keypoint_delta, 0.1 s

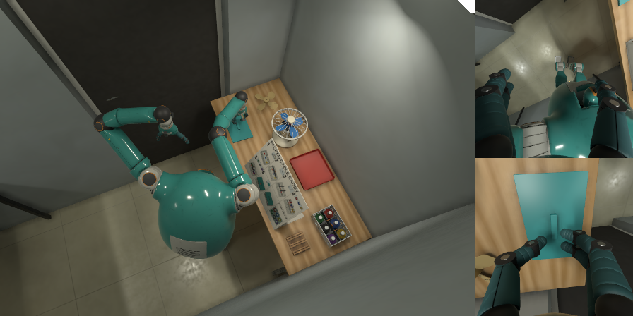R 28 1598 955, -5 100 -2, -94 -5 -34, 21, tips 0 -20 145, 12 18 147, -12 18 147. L -309 1333 683, 0 100 -1, 98 0 -18, 126, tips 0 75 145, 12 -74 147, -12 -74 147. Base. Camera 1681, 1 92 40, 100 -1 0

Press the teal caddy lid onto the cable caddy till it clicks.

R501500499504500502495499500t500500500i500500500m500500500 L500500500 B500500500
